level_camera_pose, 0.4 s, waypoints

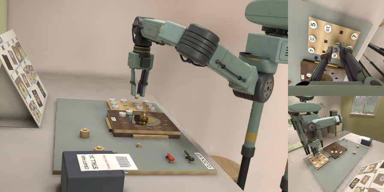R 8 300 1306, 0 100 1, 88 0 47, 21. Base. Camera 383, 3 24 97, 99 -11 0
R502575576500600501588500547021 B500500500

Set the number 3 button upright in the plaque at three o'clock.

R505575550500600500531500595000
